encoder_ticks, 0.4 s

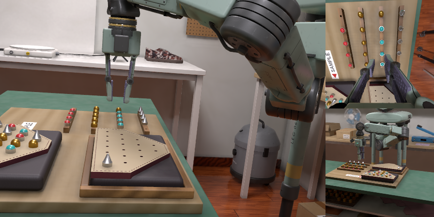R joints -55 113 71 110 62 98 31, 639 -47 104, 0 0 -100, -100 4 0, 26. Torso joints 553. Camera 671 789 258, -16 -96 -21, -99 15 9
1424,3336,2860,3302,2749,3165,2401,26,553

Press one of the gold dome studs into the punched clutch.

1583,3327,2874,3278,2765,3164,2271,26,552
